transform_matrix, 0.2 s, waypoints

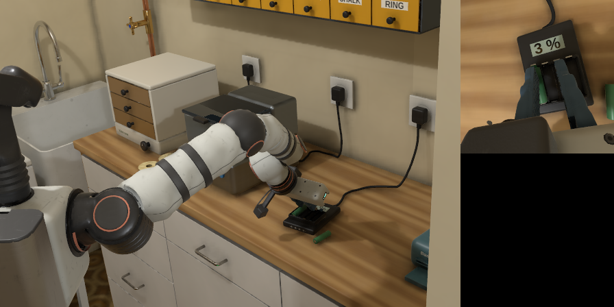R 523 -472 49, 52 -34 -78, -56 -83 0, 24. Camera -808 -490 809, 90 12 -42, 9 -99 -9
matrix: 0.648 -0.556 0.520 0.523 -0.436 -0.831 -0.344 -0.472 0.624 -0.004 -0.782 0.049; gripper: 0.024

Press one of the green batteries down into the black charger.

matrix: 0.652 -0.556 0.515 0.516 -0.437 -0.831 -0.343 -0.475 0.619 -0.001 -0.785 0.056
